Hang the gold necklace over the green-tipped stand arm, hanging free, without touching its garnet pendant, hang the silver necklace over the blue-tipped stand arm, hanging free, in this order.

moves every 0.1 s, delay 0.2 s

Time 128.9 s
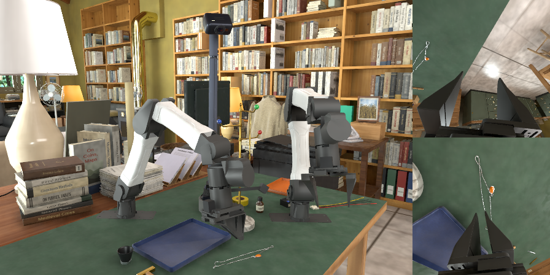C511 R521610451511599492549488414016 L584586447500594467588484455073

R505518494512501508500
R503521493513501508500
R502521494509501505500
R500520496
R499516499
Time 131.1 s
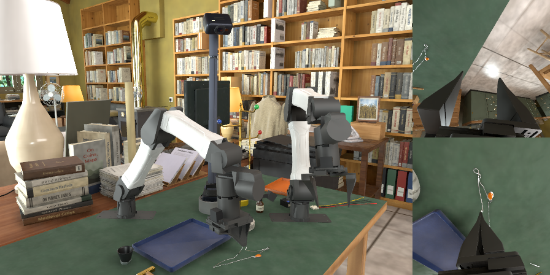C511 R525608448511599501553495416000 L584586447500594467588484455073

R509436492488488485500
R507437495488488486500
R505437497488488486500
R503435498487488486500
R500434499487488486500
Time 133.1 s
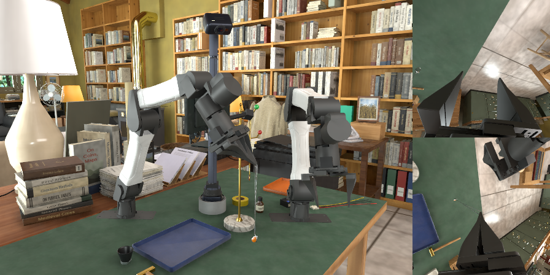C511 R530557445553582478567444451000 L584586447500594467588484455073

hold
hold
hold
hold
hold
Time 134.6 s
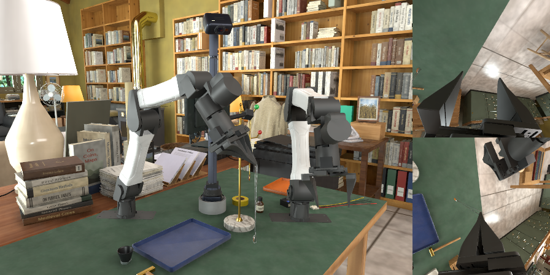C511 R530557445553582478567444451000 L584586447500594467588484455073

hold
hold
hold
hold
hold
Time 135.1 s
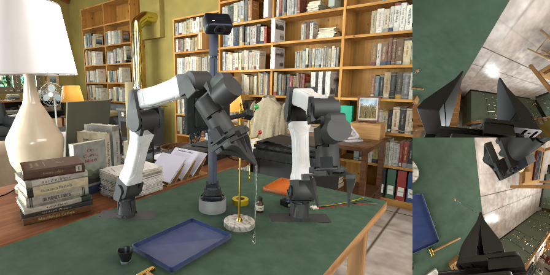C511 R530557445553582478567444451000 L584586447500594467588484455073

hold
hold
hold
hold
hold
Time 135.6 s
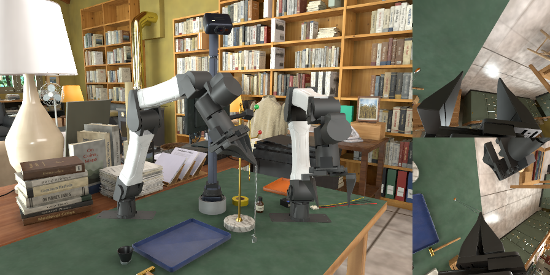C511 R530557445553582478567444451000 L584586447500594467588484455073

hold
hold
hold
hold
hold
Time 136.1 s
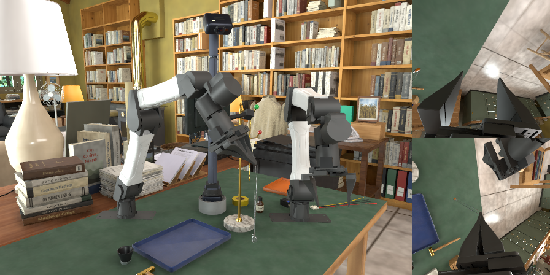C511 R530557445553582478567444451000 L584586447500594467588484455073

hold
hold
hold
hold
hold
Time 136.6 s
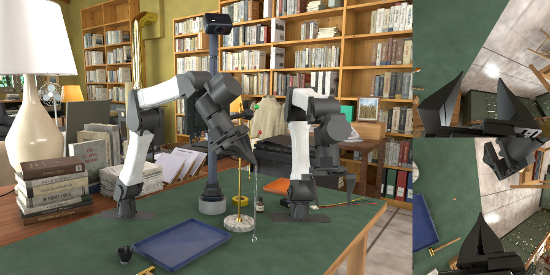C511 R530557445553582478567444451000 L584586447500594467588484455073

hold
hold
hold
hold
hold
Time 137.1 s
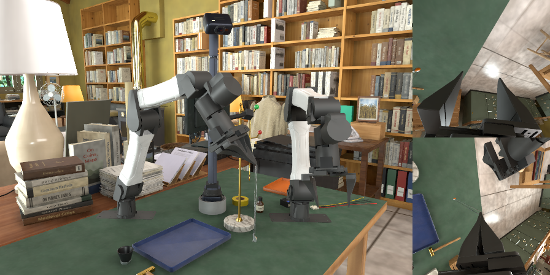C511 R530557445553582478567444451000 L584586447500594467588484455073

hold
hold
hold
hold
hold
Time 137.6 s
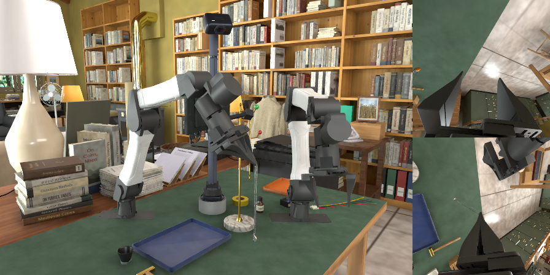C511 R530556445553582478567444451000 L584586447500594467588484455073

hold
hold
hold
hold
hold
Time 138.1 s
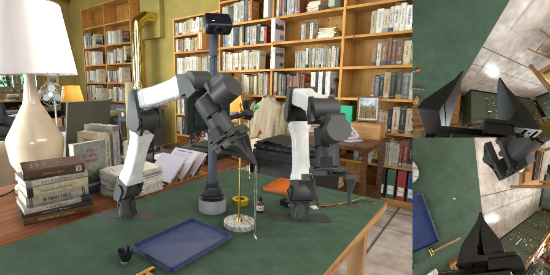C511 R530556445553582478567444451000 L584586447500594467588484455073

hold
hold
hold
hold
hold
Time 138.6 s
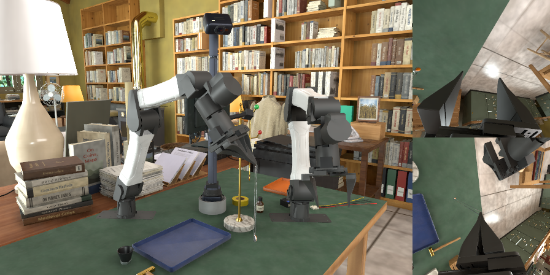C511 R530556445553582478567444451000 L584586447500594467588484455073

hold
hold
hold
hold
hold
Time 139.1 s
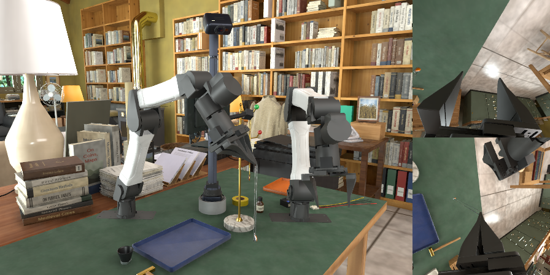C511 R530556445553582478567444451000 L584587447500594467588484455073

hold
hold
hold
hold
hold
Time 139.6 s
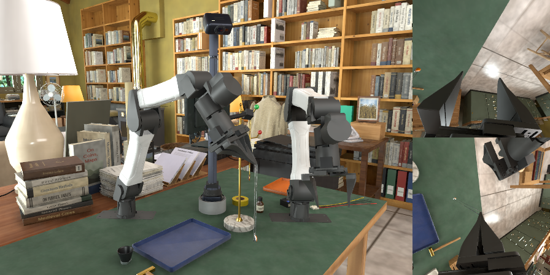C511 R530556444553582478567444451000 L584587447500594467588484455073

hold
R497495502500500499500
R495497503501500500500
R492498503502500500500
R489497504503501500500
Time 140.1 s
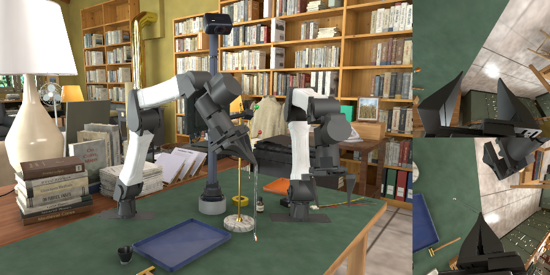C511 R529557445553582478567444451000 L584587447500594467588484455073

R487494505503502499500
R486490507
R483487509502501498500
R481485511
R480484513501500497500
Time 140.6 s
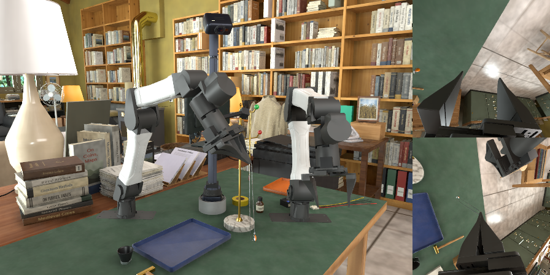C511 R525555446553583480566445448000 L584587447500594467588484455073

R480483514499499496500
R481481515498499495500
R482480515497498494500
R482479517497497494500
R480480519497496494500
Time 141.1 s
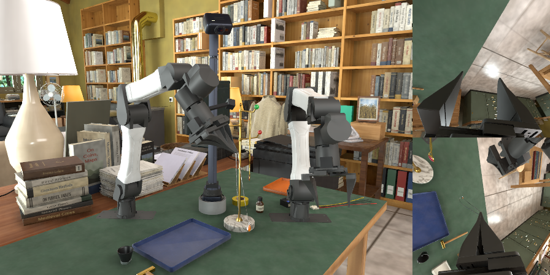C511 R517549452557580480563442449000 L584587447500594467588484455073

R480481521496496494500
R480482523496495494500
R481482523495494493500
R481482523494494493500
R481482524493493493500
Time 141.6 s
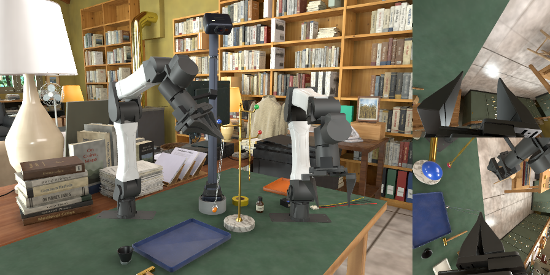C511 R508541461565574480561434456000 L584587447500594467588484455073

R483482525493492493500
R485483524492492493500
R487485524492492493500
R491487524491491493500
R494488524491491493500
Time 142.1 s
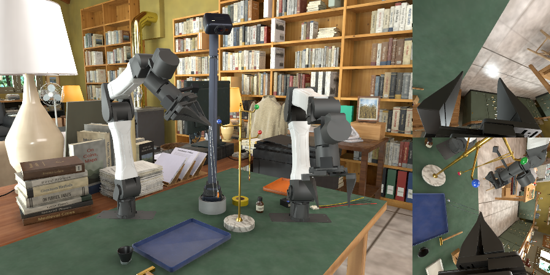C511 R501534472574565481559425470000 L584587447500594467588484455073

R496490523491491493500
R498491523491490494500
R500493520491490494500
R502494517491491495500
R502496514492492495500
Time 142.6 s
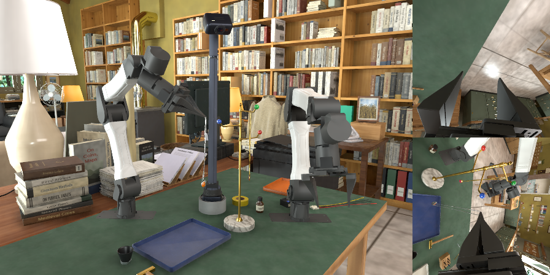C511 R499530482581556484554417488000 L584587447500594467588484455073

R502496513492492496500
R502497511493493496500
R503497510494494497500
R504498508495495497500
R504498506495496497500
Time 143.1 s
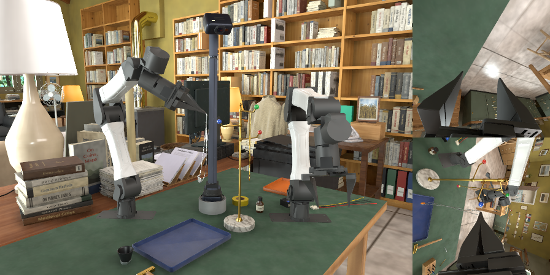C511 R500529486586550486551414502000 L584587447500594467588484455073

R503499505496496498500
R503500504496497499500
R503500501
R504501499
R503502498499499500500
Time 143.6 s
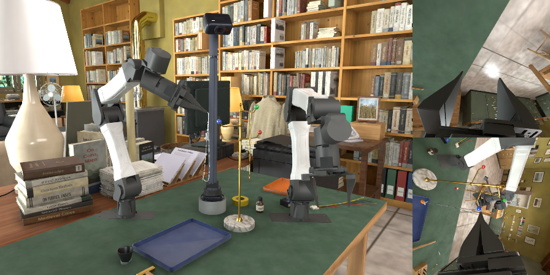C511 R501528488587548488549413508000 L584587447500594467588484455073

hold
hold
hold
hold
hold
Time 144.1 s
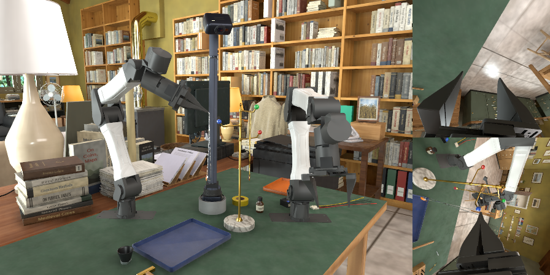C511 R501528488587547488549413508000 L584587447500594467588484455073

hold
hold
hold
hold
hold
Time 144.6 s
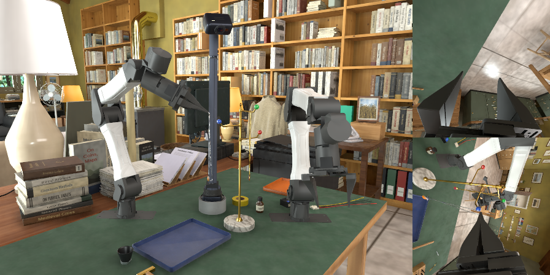C511 R501528488587548488549413508000 L584587447500594467588484455073

hold
hold
hold
hold
hold
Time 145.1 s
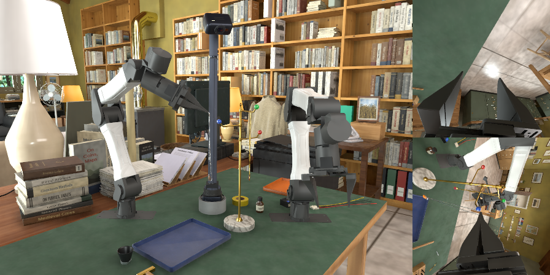C511 R501528488587548488549413508000 L584587447500594467588484455073

hold
hold
hold
hold
hold
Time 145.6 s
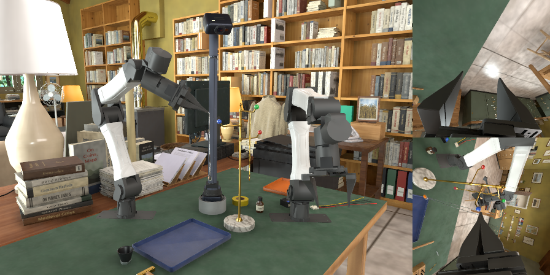C511 R501528488587548488549413508000 L584587447500594467588484455073

hold
hold
hold
hold
hold
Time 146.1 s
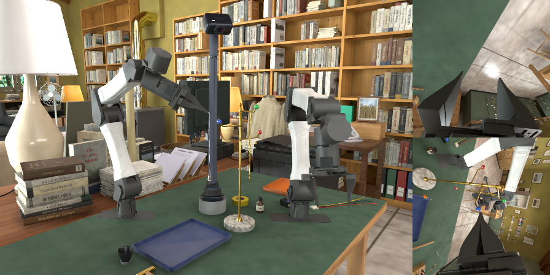C511 R502528488587548488549413508000 L584587447500594467588484455073

hold
hold
hold
hold
hold
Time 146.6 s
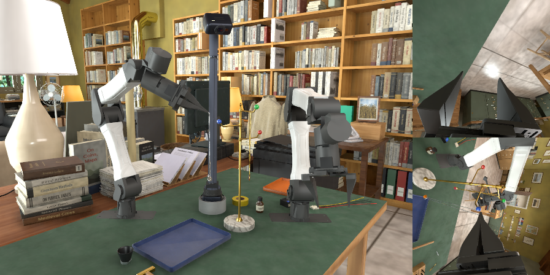C511 R502528488587548488549413508000 L584587447500594467588484455073

hold
hold
hold
hold
hold
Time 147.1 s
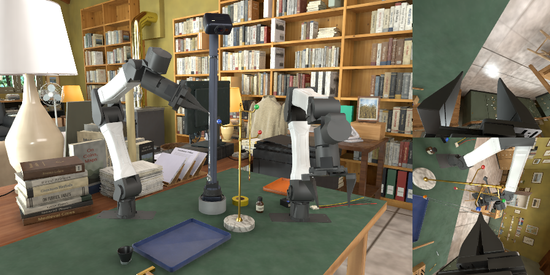C511 R502528488587548488549413508000 L584587447500594467588484455073

hold
hold
hold
hold
hold
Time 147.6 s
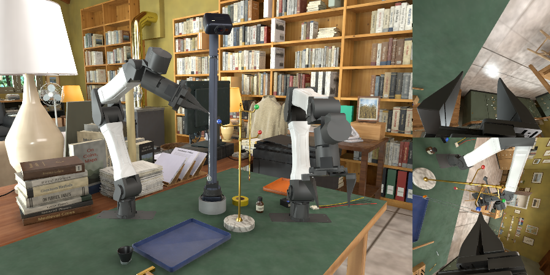C511 R502528488587548488549413508000 L584587447500594467588484455073

hold
hold
hold
hold
hold
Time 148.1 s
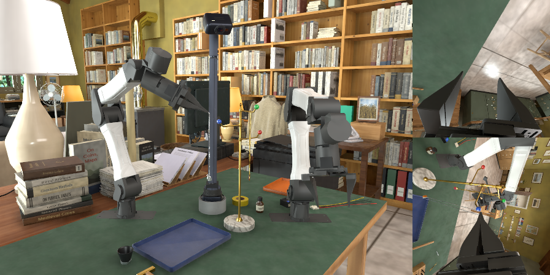C511 R502528488587548488549413508000 L584587447500594467588484455073

hold
hold
hold
hold
hold
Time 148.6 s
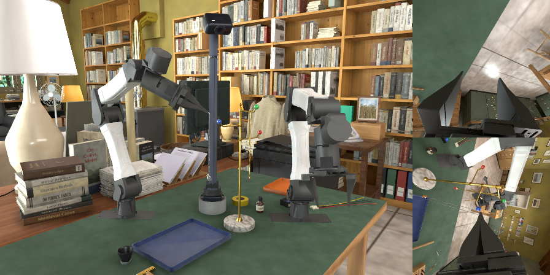C511 R502528488587548488549413508000 L584587447500594467588484455073

hold
hold
hold
hold
hold
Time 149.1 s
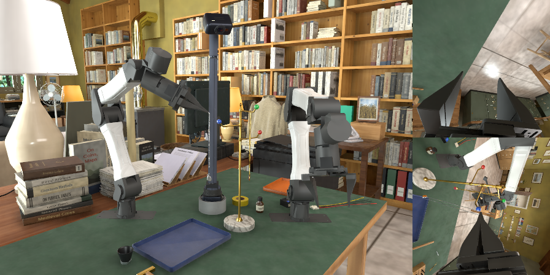C511 R502528488587548488549413508000 L584587447500594467588484455073

hold
hold
hold
hold
hold
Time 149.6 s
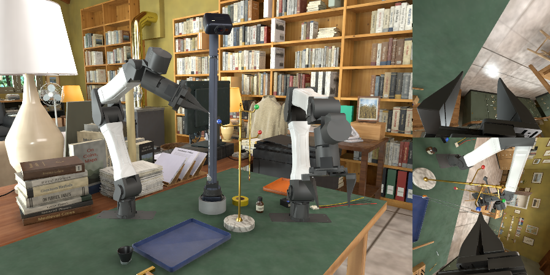C511 R502528488587548488549413508000 L584587447500594467588484455073

hold
hold
hold
hold
hold
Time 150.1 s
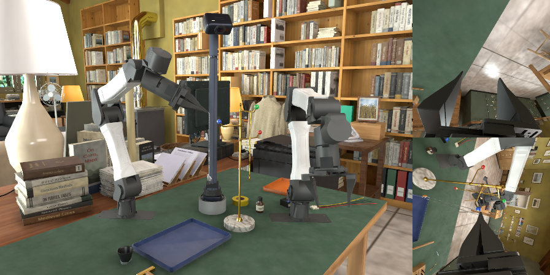C511 R502528488587548488549413508000 L584587447500594467588484455073

hold
hold
hold
R503499498499500500500
R504497496498499499500
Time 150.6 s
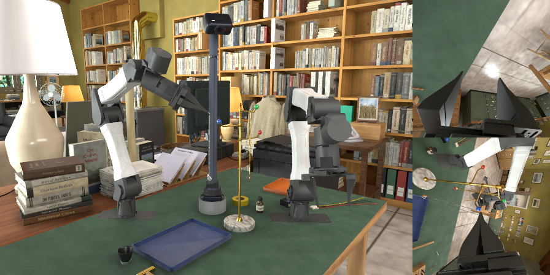C511 R502528488587548488549413508000 L584587447500594467588484455073

R506497495 L502500503
R508496496497498499500
R509496496497498500500
R510496496497498500500
R509497495497498500500
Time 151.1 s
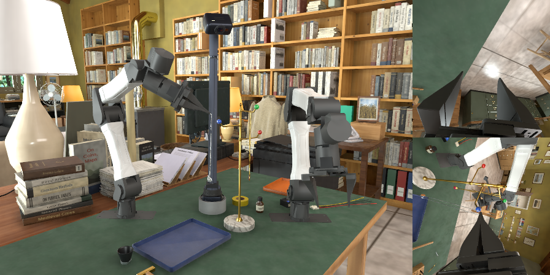C511 R504529486587548488549414509000 L584587447500594467588484455073

R508498495
R506498496
R505497497498498500500
hold
R503497498498499499500
